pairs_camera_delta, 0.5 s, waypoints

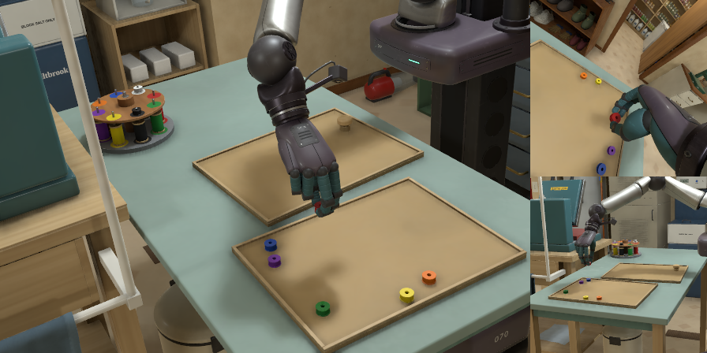R 88 42 1084, 9 86 50, 39 43 -81, 14, tips 15 33 124, 23 62 125, 6 62 125, -10 41 57, -22 41 52. Base. Camera 1501, -10 -86 -51

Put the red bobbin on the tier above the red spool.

position x=-75 y=-67 z=+103 rotation rx=+1.0 ry=+8.7 rz=+4.7 grip=-14 thumb thumb_x=+1 thumb_y=+11 thumb_z=-3 index index_x=-1 index_y=-6 index_z=-2 middle middle_x=+0 middle_y=-5 middle_z=-2 ring ring_x=+0 ring_y=+1 ring_z=-1 little little_x=+0 little_y=+0 little_z=+0 | base forward=+0 left=+0 turn_left=+0.0
